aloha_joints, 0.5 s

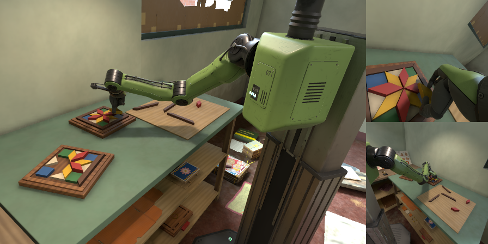R joints 23 42 78 -104 89, 464 -567 62, 3 -3 -100, -28 -96 2, 13, tips 17 27 107, 18 65 108, 6 45 65, -10 42 57. Torso joints 705. Base. Camera 538 490 572, -33 -82 -47, -94 33 9
[0.407, 0.733, 1.357, -1.815, 1.545, 0.13, 0.017, 0.027, 0.107, 0.018, 0.065, 0.108, 0.006, 0.045, 0.065, -0.010, 0.042, 0.057, 0.705, 0.000, 0.000, 0.000]

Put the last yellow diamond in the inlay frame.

[0.408, 0.732, 1.358, -1.815, 1.545, 0.00, 0.017, 0.030, 0.105, 0.019, 0.060, 0.105, 0.006, 0.045, 0.065, -0.010, 0.041, 0.058, 0.705, 0.000, 0.000, 0.293]
